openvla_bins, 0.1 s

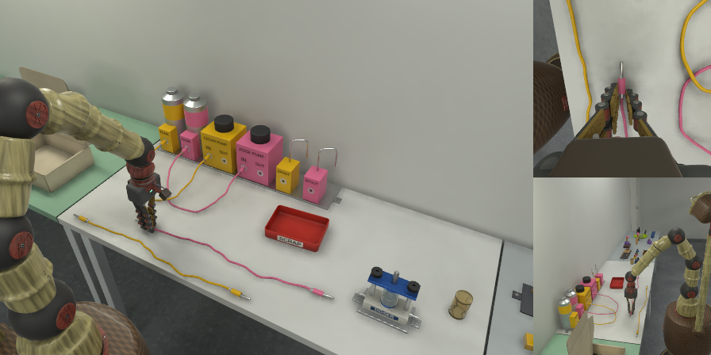R -359 141 1315, -7 75 65, 47 -55 69, 12. Base. Camera 954, 0 -78 -63

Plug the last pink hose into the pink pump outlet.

128 128 128 128 128 128 0 128 128 128
